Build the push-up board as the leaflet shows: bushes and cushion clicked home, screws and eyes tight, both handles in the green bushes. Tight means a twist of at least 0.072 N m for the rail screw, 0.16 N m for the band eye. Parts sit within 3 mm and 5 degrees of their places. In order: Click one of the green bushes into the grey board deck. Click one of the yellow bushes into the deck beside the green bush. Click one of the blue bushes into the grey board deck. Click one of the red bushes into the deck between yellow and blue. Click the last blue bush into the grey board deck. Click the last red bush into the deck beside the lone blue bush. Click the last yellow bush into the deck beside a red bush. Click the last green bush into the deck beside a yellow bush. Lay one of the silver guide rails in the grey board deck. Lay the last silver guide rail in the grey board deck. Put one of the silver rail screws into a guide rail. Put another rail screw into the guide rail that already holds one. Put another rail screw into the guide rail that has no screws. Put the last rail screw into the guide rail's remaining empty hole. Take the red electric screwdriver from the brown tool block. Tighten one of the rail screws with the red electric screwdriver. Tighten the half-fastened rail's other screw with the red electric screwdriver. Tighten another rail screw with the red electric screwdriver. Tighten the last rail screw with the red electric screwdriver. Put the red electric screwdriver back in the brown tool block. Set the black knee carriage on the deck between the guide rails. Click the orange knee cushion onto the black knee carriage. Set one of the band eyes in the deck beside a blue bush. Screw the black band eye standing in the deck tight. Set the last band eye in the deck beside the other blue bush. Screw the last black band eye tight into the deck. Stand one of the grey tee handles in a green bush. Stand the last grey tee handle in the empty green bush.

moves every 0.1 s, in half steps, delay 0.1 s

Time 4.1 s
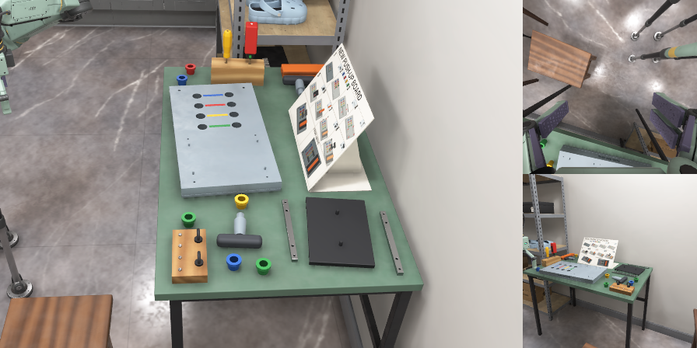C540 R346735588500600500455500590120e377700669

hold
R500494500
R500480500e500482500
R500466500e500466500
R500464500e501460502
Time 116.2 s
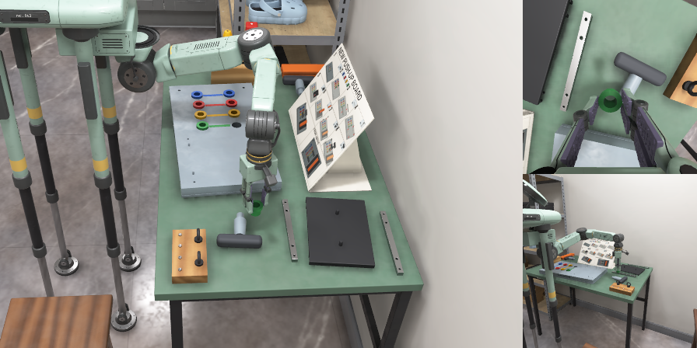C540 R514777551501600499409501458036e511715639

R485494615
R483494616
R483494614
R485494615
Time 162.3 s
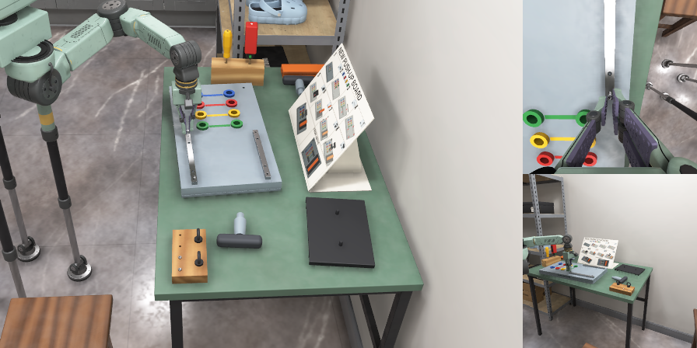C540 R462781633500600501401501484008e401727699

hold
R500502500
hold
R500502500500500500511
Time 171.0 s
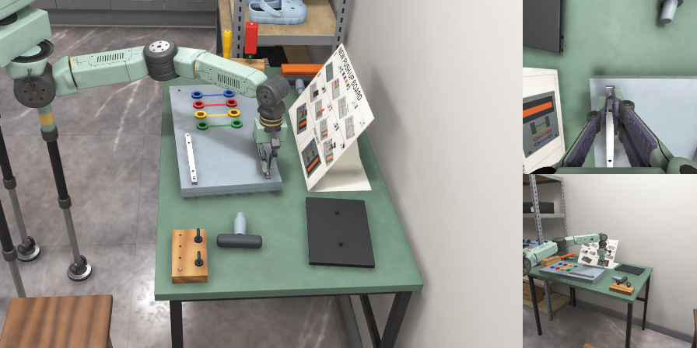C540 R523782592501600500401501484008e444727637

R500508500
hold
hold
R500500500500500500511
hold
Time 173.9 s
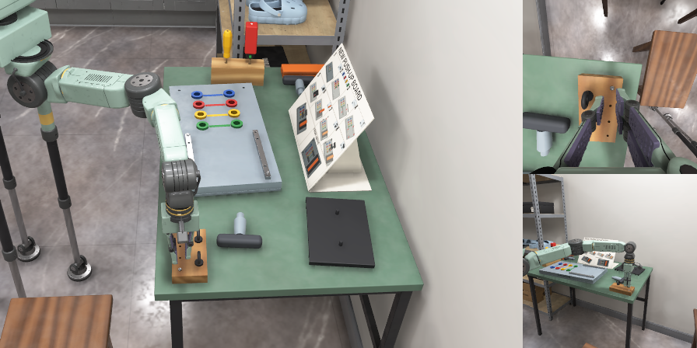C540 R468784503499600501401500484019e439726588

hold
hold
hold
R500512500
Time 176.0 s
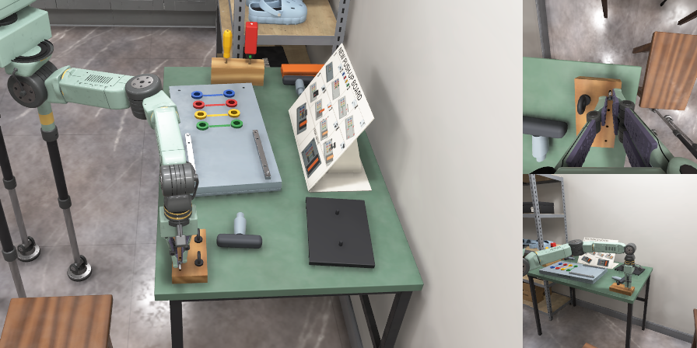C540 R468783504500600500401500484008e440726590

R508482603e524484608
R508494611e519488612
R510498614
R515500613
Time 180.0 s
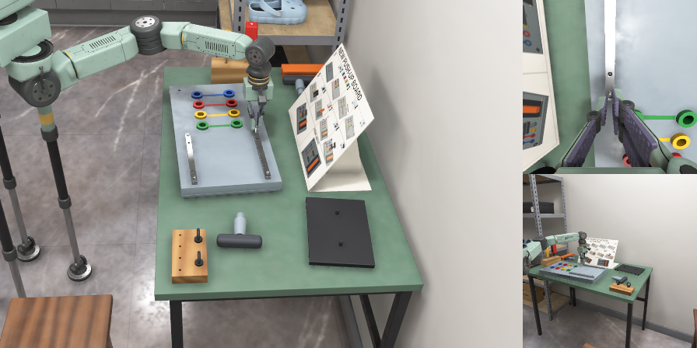C540 R514780642501600500401501484008e429727674

R500516500
R500526500
R500522500
hold
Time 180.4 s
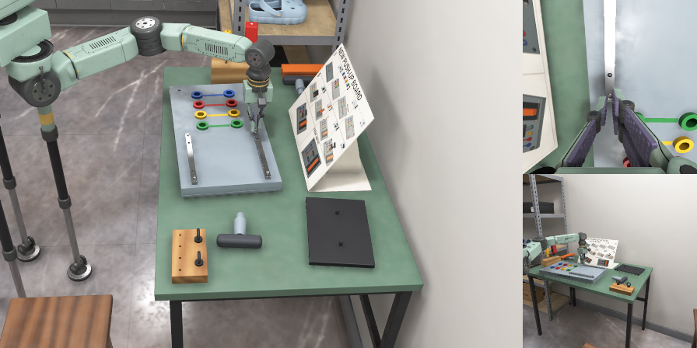C540 R514783642501600500401501484008e429729674

hold
R500500500500500500540
R500498500500500500540
R500498500502500499540
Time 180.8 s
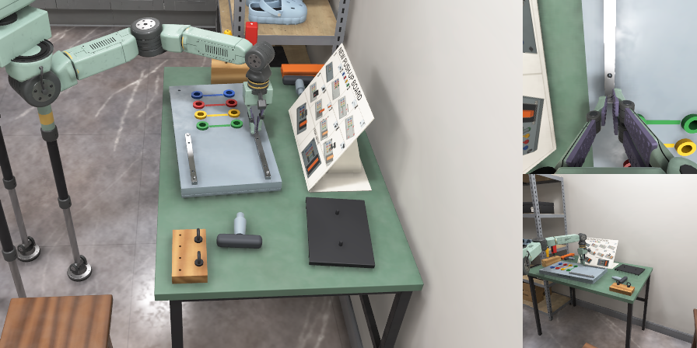C540 R514784642501600500401501484010e429729674

R500494500502498499540
R499476508497490497535
R500458521494478492500
R500462537488460486500
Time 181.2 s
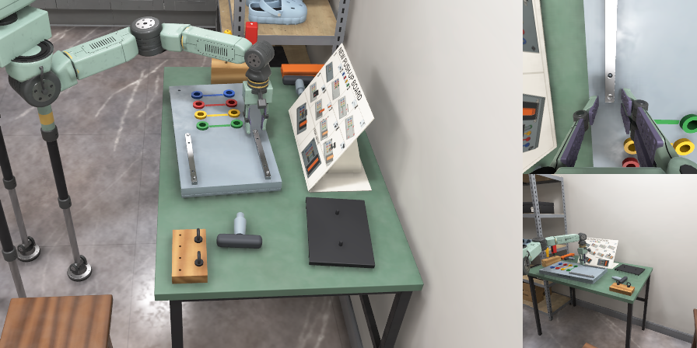C540 R514782642502600500402502481041e429728674

R499476545485448482500
R499490551482442479500e444514563
R498490554483440477500e444518561
R498490554483440477500e440512556
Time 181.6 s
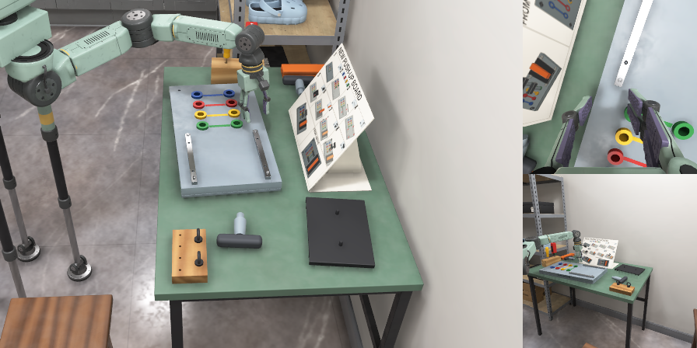C540 R514776651515599493414510449059e420727685

R500488552482442479500e442508549
R498490554482442479500
R500490552482442479500
R500490552483440477500
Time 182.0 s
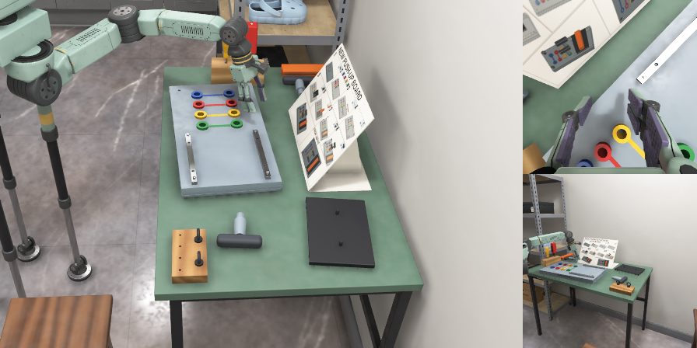C540 R514774662534594492445512417059e408729695

R498488554483440477500
R498488554482442479500
R498488554485442479500
R498490557492440478500
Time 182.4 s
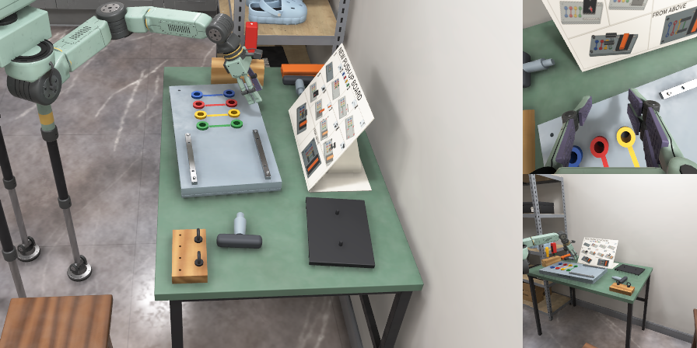C540 R514771673550586499486507401059e397731702

R498490557503440479500
R498488557512440480500
R498488557519440482500
R495488556521440482500
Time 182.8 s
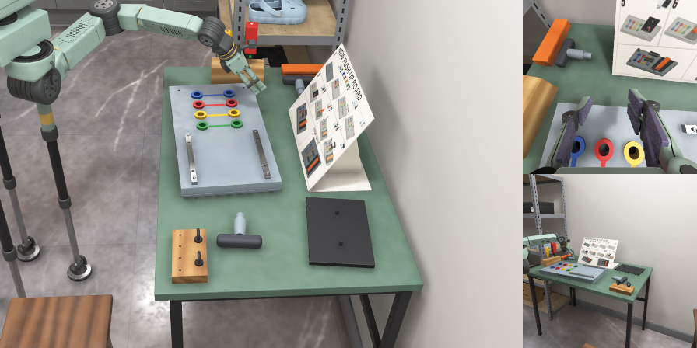C540 R513769685559578522529505404059e393728704

R495488556521440482500
R495488556521440482500
R497488558521438482500
R495488556523438483500
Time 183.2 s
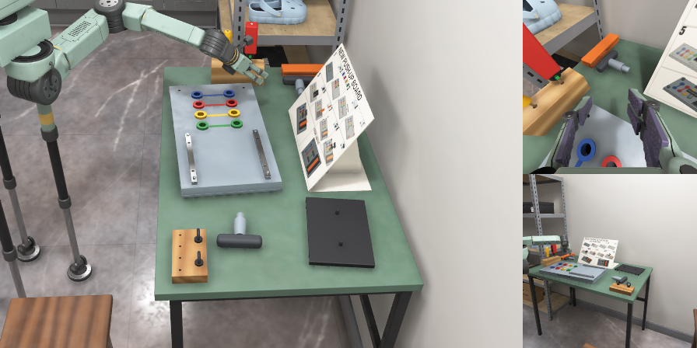C540 R512767697552565556566511426059e398724700

R494488555523438483500
R493490550523438483500e568500450
R493492548521438482500e572496442
R492490543521438482500e575490431
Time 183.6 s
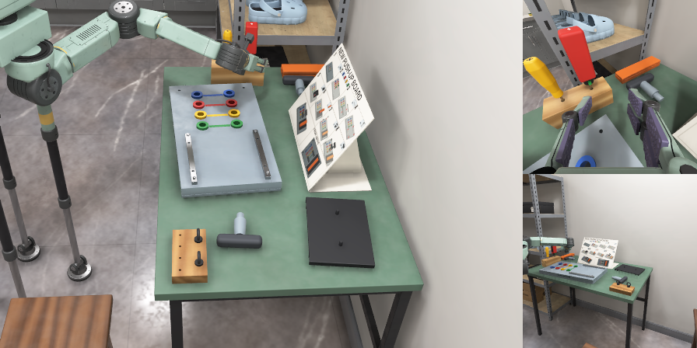C540 R511765708529549582592509463059e411725692

R492490543521440482500e573492425
R494490552515460490500e547492447
R495492559507480496500
R496492545
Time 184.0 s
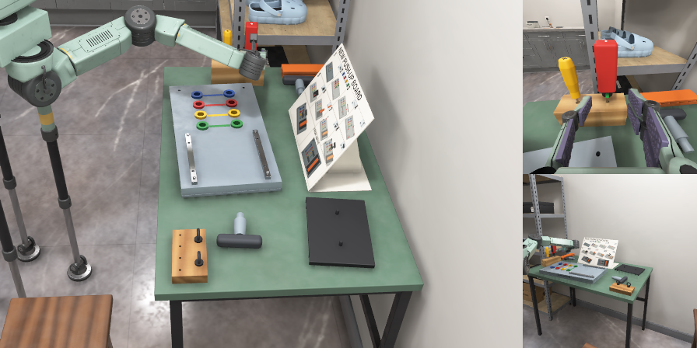C540 R510763718500535594600500500059e424723679

R498498520
hold
hold
hold
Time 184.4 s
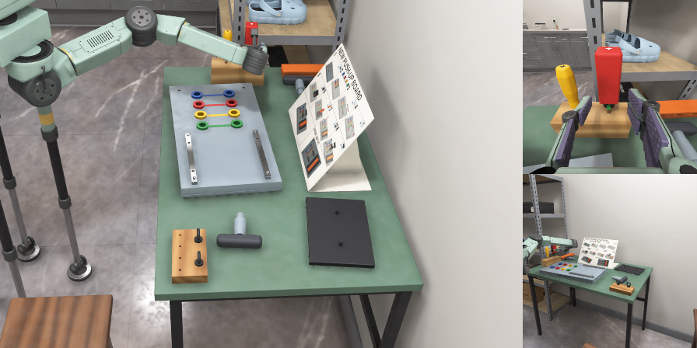C540 R510762724497534594600500503059e424723679

R498502523500502500500
R496502545
R494502560500502500500
R495500556
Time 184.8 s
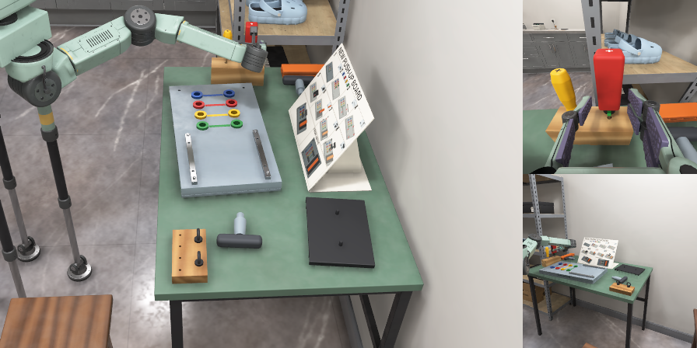C540 R509762730498535594600500502059e423723681

R497500555
R499500551
R500500534
hold
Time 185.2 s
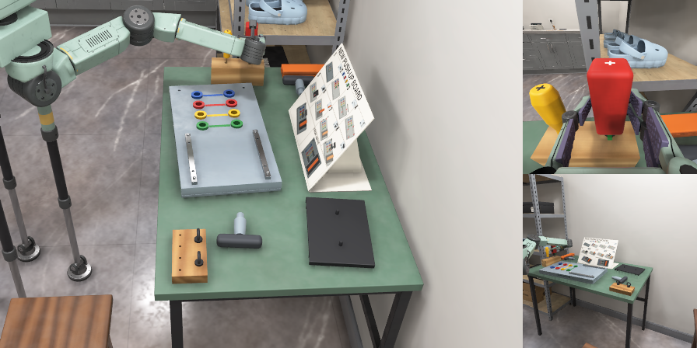C540 R509762741498534594600500502059e421725683

R500500500
hold
R498500501500500500474
R500500500
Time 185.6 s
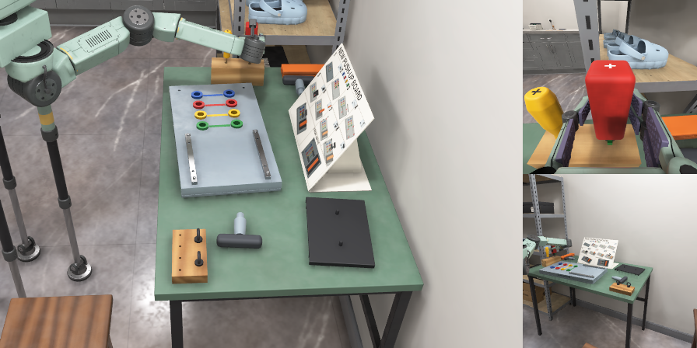C540 R509762741499534594600500501059e421725683

hold
hold
hold
hold
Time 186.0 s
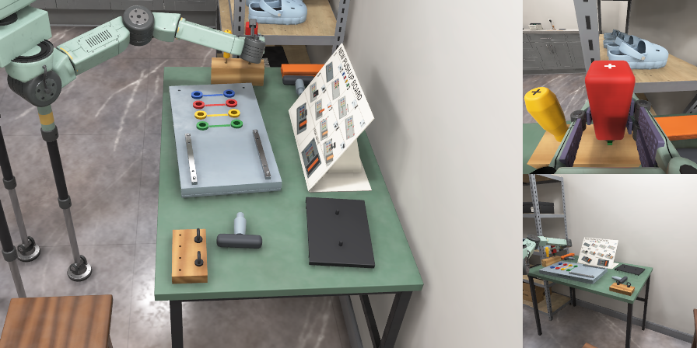C540 R509762741499534594600500502042e421725683

hold
hold
R500496500
R500474500
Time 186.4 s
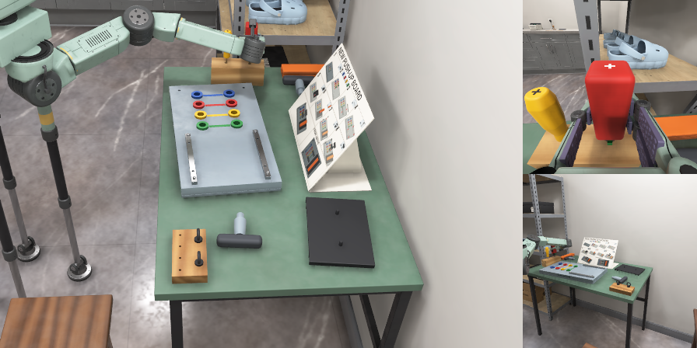C540 R509762741499534594600500502041e421725683

R500448500
R499428498
R497426500
R500430500
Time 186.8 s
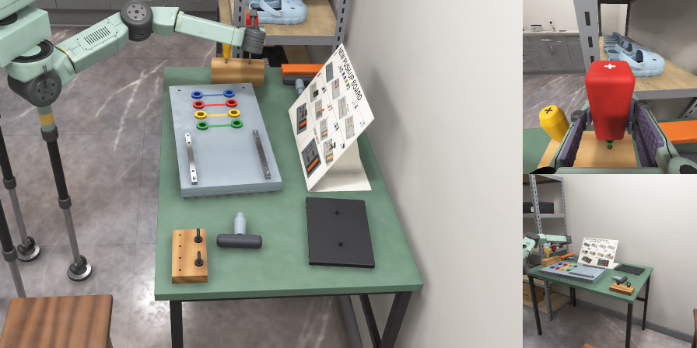C540 R509752741499535594600500501041e420721683

R502432496502502499500
R504444468502516499500
R505458435500532500500
R508480407500544500500
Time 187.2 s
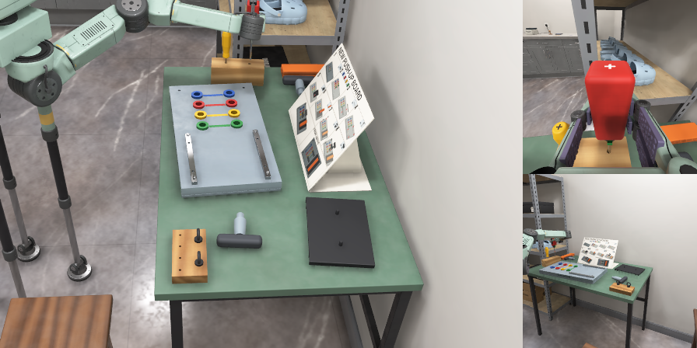C540 R510739735509534594600500490041e414710684

R509498390500552500500e434476543
R511510386498554501500e440496543
R511510386498554501500e447514542
R511508383500554500500e454516536
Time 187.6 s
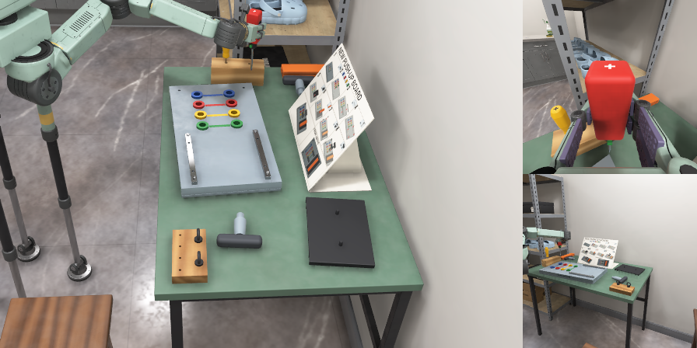C540 R511739715539534586591500459041e404707691

R511508380500556500500
R512506378500558500500
R509506380500556500500
R510510379498556501500e469502516
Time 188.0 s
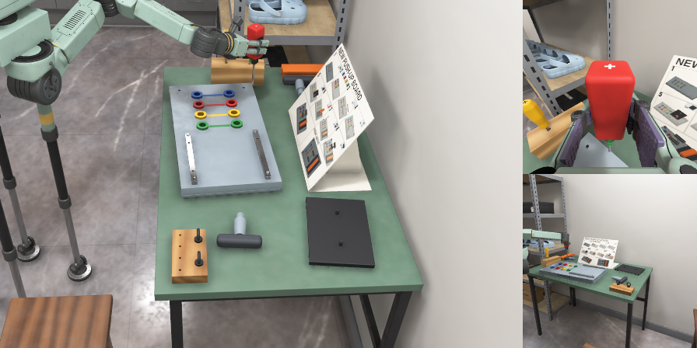C540 R513741691568534565569501427041e395709697

R511510380498556501500e475506513
R510508382499556498500e478510514
R509506380499558498500e482512513
R507508381500560500500e486516512
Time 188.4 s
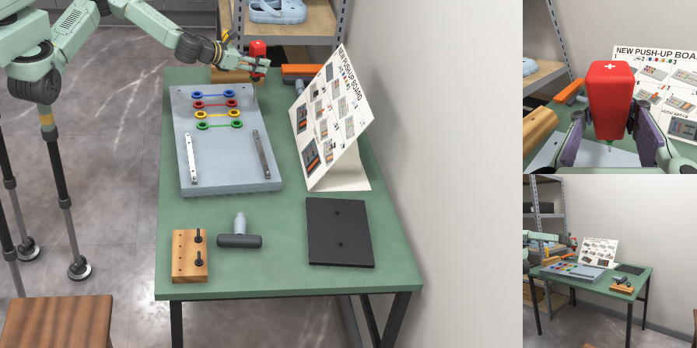C540 R515743666588534534536500407041e390710700

R507510381498560501500e494536515
R506516395498550501500e507554515
R504518418499536498500e513548510
R502516453499520498500e510524502
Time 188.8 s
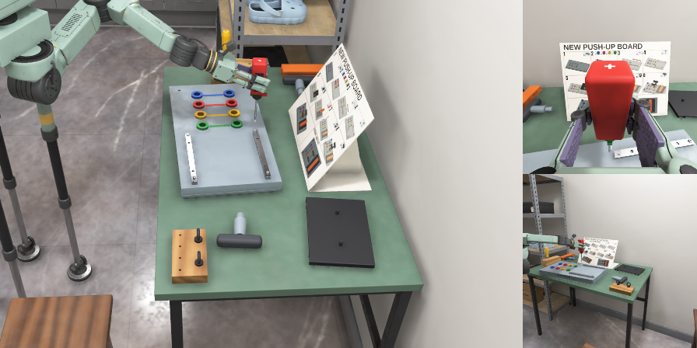C540 R516746645594535500500500400041e389716702

R500510479
hold
R500500500
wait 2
R500502500
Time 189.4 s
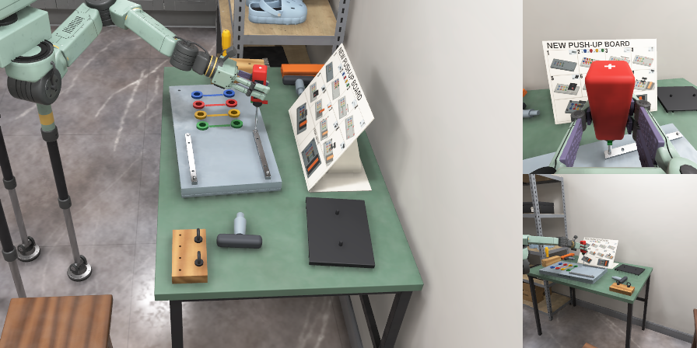C540 R517747640594534494494500400041e391719703

R500506500
R500508500
R498508501
R498510501
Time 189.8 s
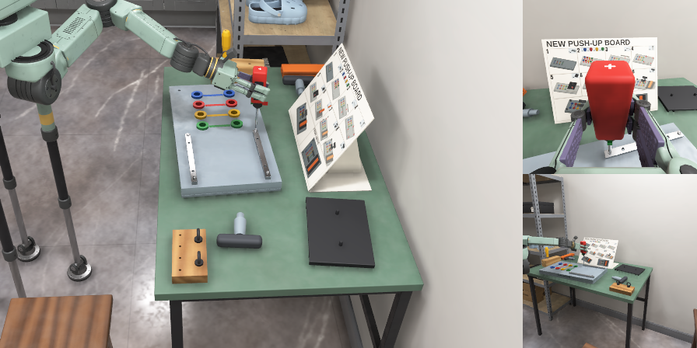C540 R517749640594534494494500400041e391721703

R498514501
hold
R501514502
hold
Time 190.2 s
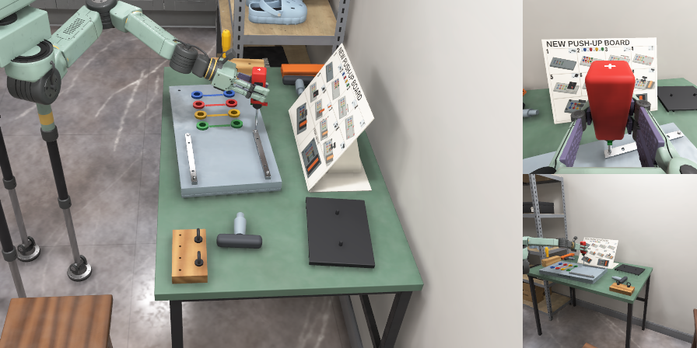C540 R517749640594533494494500400041e391722703

hold
hold
R501514502
hold
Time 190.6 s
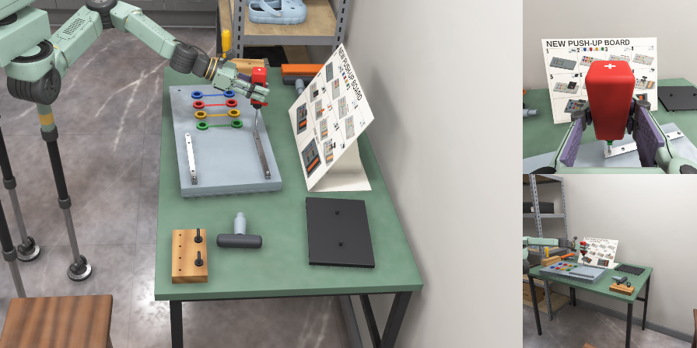C540 R517749640594534494494500400041e391722703

hold
hold
hold
hold
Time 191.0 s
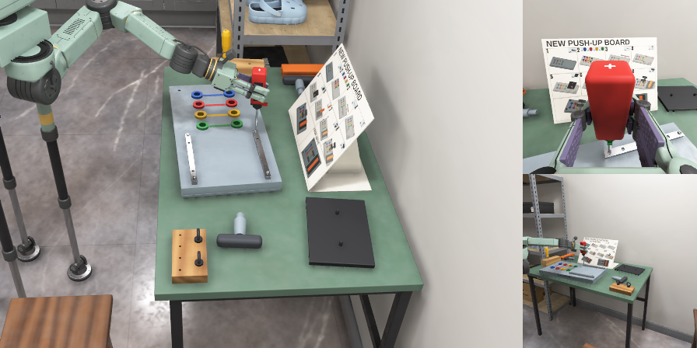C540 R517749640594534494494500400041e391723703

hold
hold
hold
R501512502
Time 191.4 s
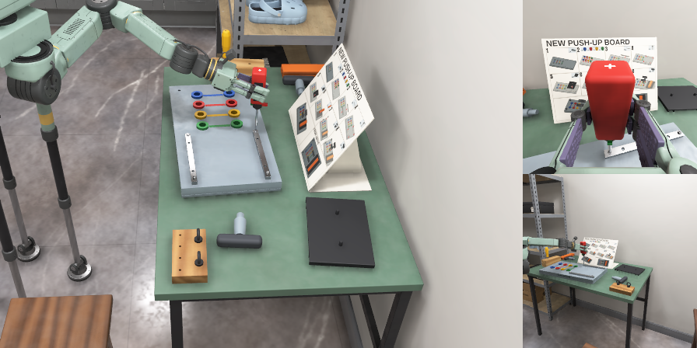C540 R517750640594534494494500400041e391723703

hold
R501512502
hold
R501512502
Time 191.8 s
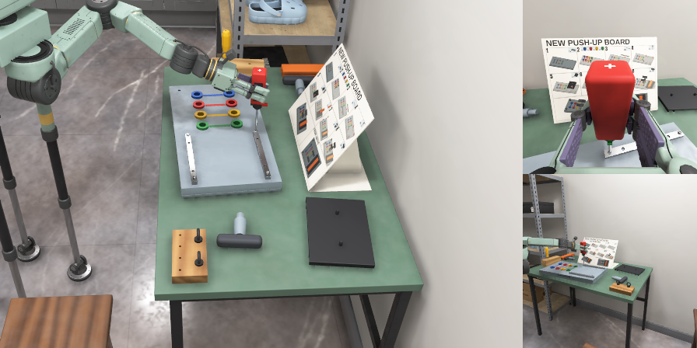C540 R517750640594534494494500400041e391723703

hold
R501512502
hold
R501512502
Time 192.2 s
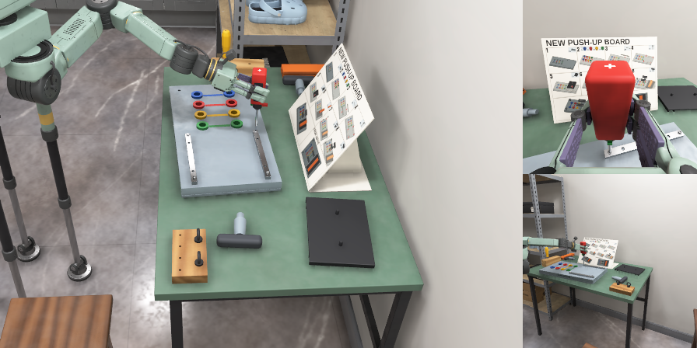C540 R517750640594534494494500400041e391723703

hold
R501512502
hold
R501512502
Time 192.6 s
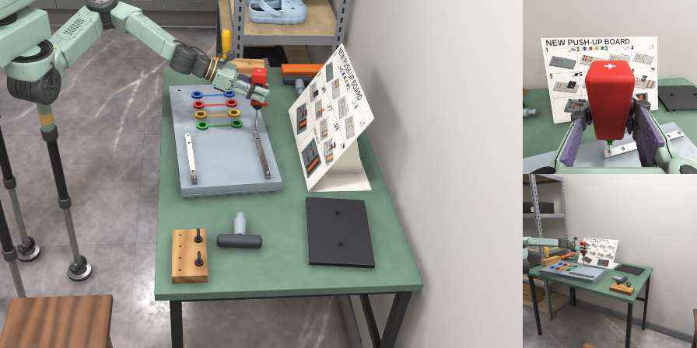C540 R517750640594534494494500400041e391723703

hold
hold
hold
hold
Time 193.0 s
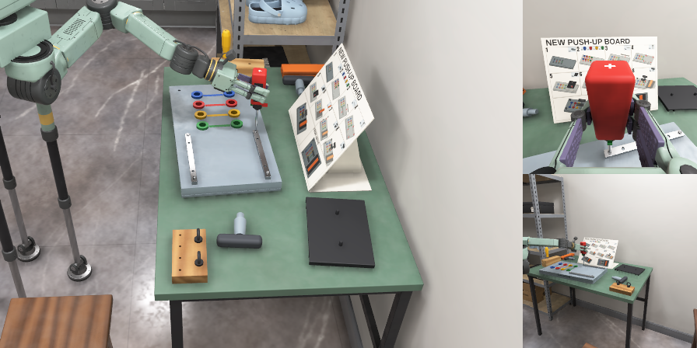C540 R517750640594534494494500400041e391723703

hold
R501512502
hold
hold
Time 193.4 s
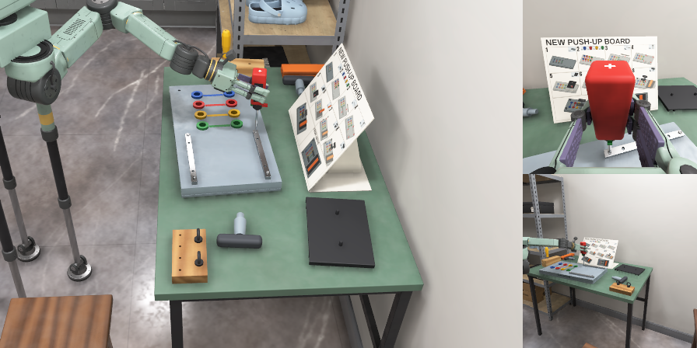C540 R517750640594534494494500400041e391723703

hold
hold
hold
hold
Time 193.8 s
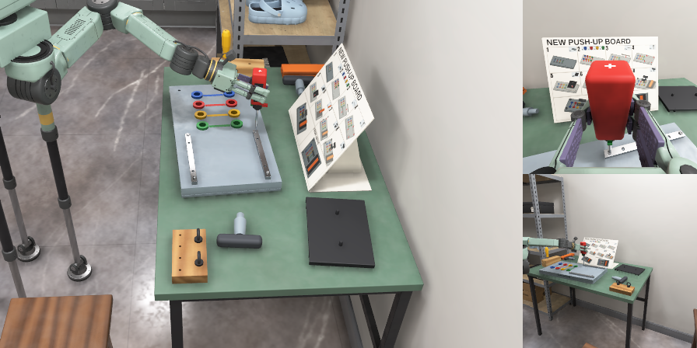C540 R517750640594534495495500400041e392723703

hold
hold
R500512500
hold
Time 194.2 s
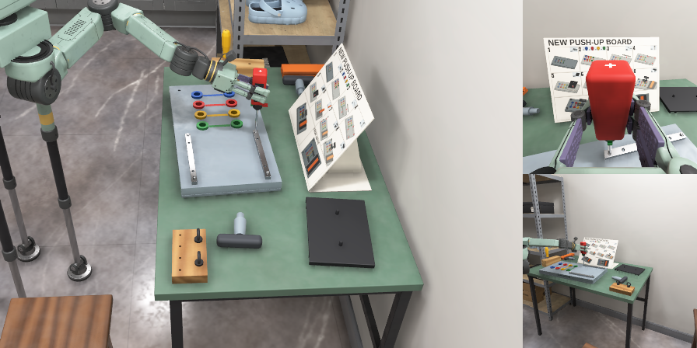C540 R517750640594533496496500400041e392724703

hold
R500506503501498504500
R500498503501494504500
R498490501501494504500
R498484501e502474493
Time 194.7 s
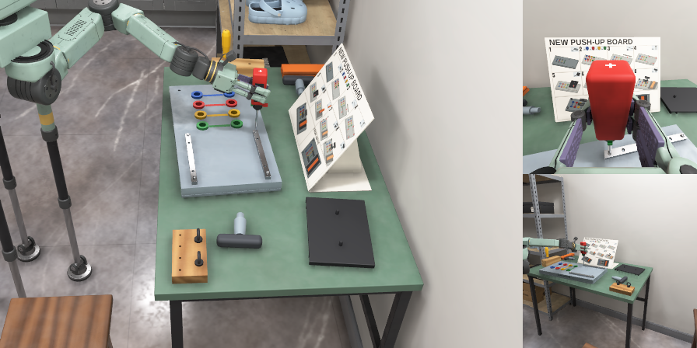C540 R517750641594534498498499400041e393724703

R497482500e499478496
Re500490497
R500500500
hold
